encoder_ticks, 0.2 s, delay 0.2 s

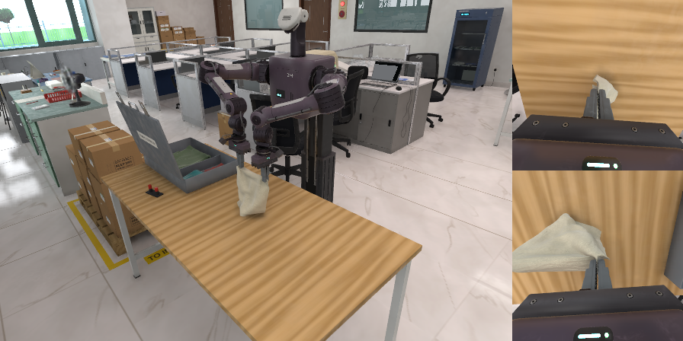R joints 99 18 -115 107 -66 1 -3, 402 -41 1002, 0 1 -100, 1 -100 -1, 2. L joints 94 39 -111 112 -71 -4 72, 411 146 999, 0 0 -100, 100 1 0, 2. Torso joints 867. Base. Camera 1232 1124 1674, -56 -70 -44, -77 64 -5
3171,2257,735,3265,1302,2059,2011,2,3115,2495,783,3324,1237,1999,2868,2,867,0,0,2048

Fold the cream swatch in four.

3214,2254,750,3188,1270,2134,1945,0,3194,2449,758,3240,1234,2093,2832,0,866,0,0,2048
